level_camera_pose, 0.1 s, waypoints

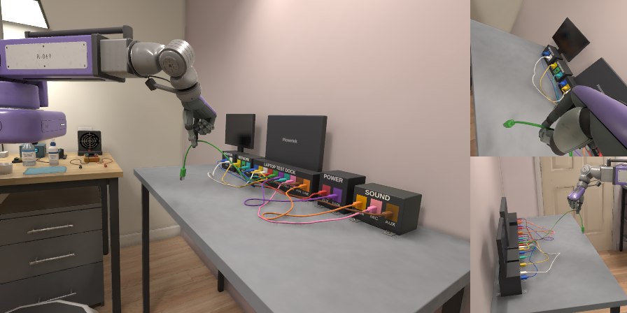R -109 66 703, 2 100 -1, 36 1 93, 0, tips 15 41 122, 17 51 120, 7 32 70, -8 29 64, -17 31 56. Base. Camera 248, 1 14 99, 100 -5 0
R473517426502600499536501593000t500500500i500500500m500500500r500500500l500500500 B500500500

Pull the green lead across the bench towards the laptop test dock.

R474517430500600499548501588000t503516493i503487494l501500501
